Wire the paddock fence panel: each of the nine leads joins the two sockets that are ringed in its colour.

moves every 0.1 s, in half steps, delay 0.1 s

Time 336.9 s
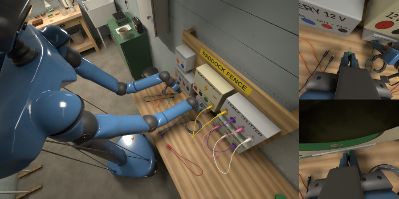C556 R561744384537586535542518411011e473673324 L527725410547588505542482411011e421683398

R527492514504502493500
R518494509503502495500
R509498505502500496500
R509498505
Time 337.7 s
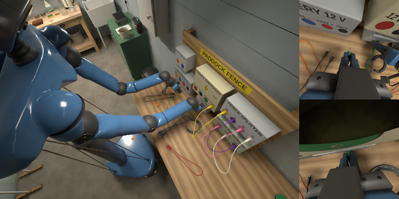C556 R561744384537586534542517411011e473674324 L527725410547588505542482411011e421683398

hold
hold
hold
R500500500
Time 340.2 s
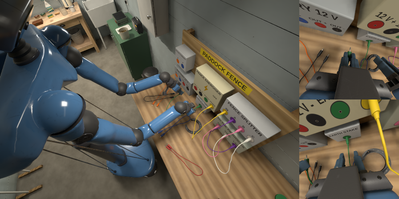C556 R544728371546580539544518412030e448689308 L529723404551586500541476412011e420683396

R443450406501504494500 L526470421486506488500
R452448397499504497500 L534470416483506489500
R460448392496504500500 L539474419484504492500
R470450386494506504500 L543476430485502495500
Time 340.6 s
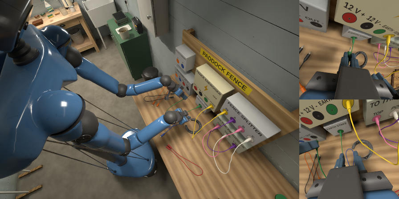C556 R532717351551577540543518411030e431693298 L535717388558581490536464414011e422682393

R478452384493508505500 L542482439485502499500
R487460388491504509500 L539486450487500500500
R493468395491498513500 L534488464488498501500
R498478416492494516500 L528492476490498502500
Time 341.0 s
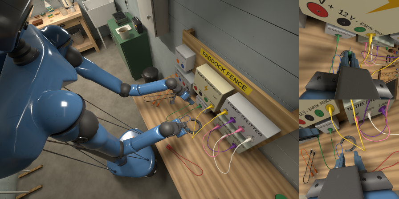C556 R526707327549580534539515409030e426694295 L544713374560578481534454418011e430678389

R500490446492492516500 L520496488494498504500
R501498471495492511500 L512498495496498503500
L504498500
R499500497499500502500
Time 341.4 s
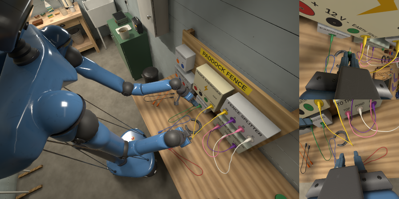C556 R526704314539586532542514410030e434693295 L549712371559578478537450421011e435674389

hold
hold
hold
hold
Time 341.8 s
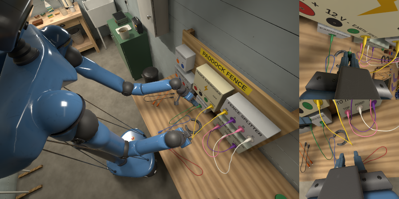C556 R526704313538587532542514410030e434693295 L549712371559578478537450421011e435674389

R502500501
hold
hold
L502498501
L520498510
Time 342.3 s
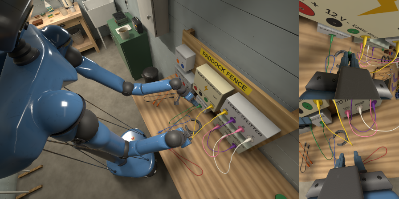C556 R526704314538587532542514410030e434693295 L549712371559578478537450421011e435674389

L537496519
L542496519
L538498517
L530500515
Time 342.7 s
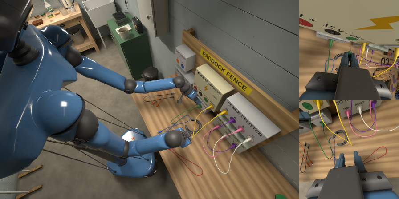C556 R526704314538587532542514410030e434693295 L557712374558578478537450421011e443667390

L521498511
L516498508
L514498507
L514496507501498498500
